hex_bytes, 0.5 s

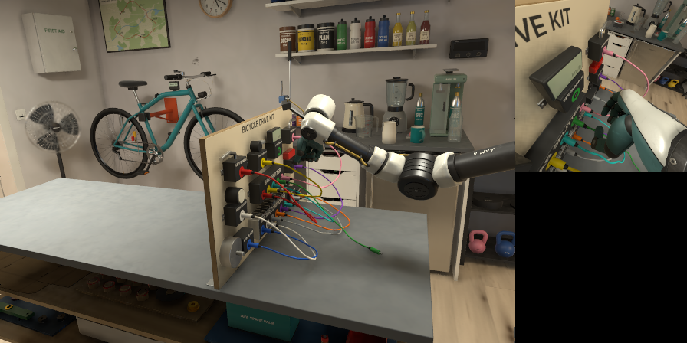R 106 321 1120, -43 90 4, 35 13 93, 11, tips 17 29 106, 17 66 108, 6 43 74, -10 40 66, -21 39 60. Base. Camera 560, -2 29 96, 100 5 0

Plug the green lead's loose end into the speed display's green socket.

7BD7F272EA4167F480E13800800800800800800800800800800800800800800800800800800
